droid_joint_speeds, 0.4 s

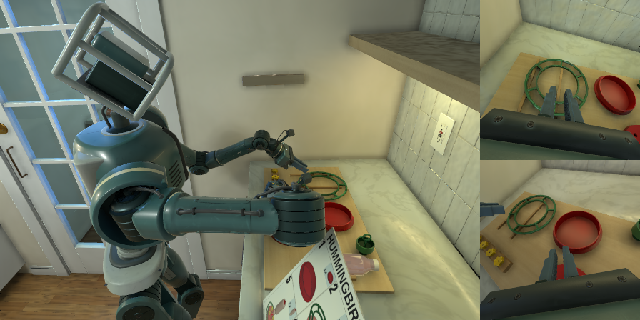R joints 101 34 -125 115 26 -46 -83, 528 -81 86, 70 29 -66, 36 -93 -2, 12. L joints 35 19 -29 98 -155 67 12, 620 111 106, 74 -30 -60, -38 -93 0, 17. Torso joints 474. Base. Camera 135 -697 687, 23 83 -50, 95 -30 -6

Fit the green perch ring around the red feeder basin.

[0.00, 0.29, -0.04, 0.71, -0.26, -0.46, 0.15, 0.89, 0.00, 0.00, 0.00, 0.00, 0.00, 0.00, 0.00, 0.85, 0.000, 0.000, 0.000, 0.000]
